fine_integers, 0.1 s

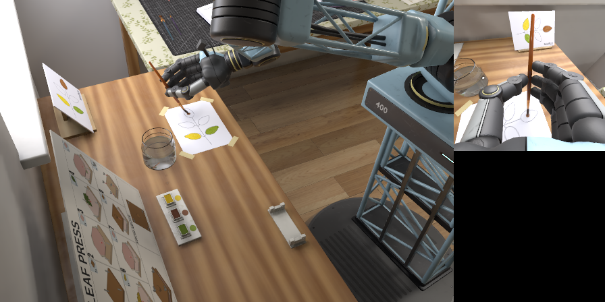R 503 -512 102, 82 -39 -43, -43 -90 0, 4, tips 0 -14 176, 30 13 178, 0 13 178, -30 13 178. Camera 925 460 910, -37 -60 -71, -85 52 1
50314,-51204,10168,24103,-5433,15317,397,0,-1404,17595,3034,1280,17781,0,1322,17752,-3034,1333,17776

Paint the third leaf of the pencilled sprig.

50348,-51230,10162,24100,-5438,15316,0,0,-481,17255,3034,778,17607,0,690,17480,-3034,890,17635
